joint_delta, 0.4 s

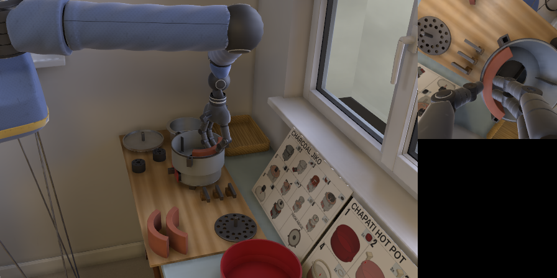R joints 91 31 -118 98 -62 -2 53, 740 -159 957, -3 3 -100, -23 97 3, 16, tips 0 -19 176, 15 19 178, -15 20 177. Torso joints 925. Camera -96 -1410 1847, 47 73 -50, 84 -54 1

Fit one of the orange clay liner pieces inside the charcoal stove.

R497501500499503497498485t500523489i500478490m500480492
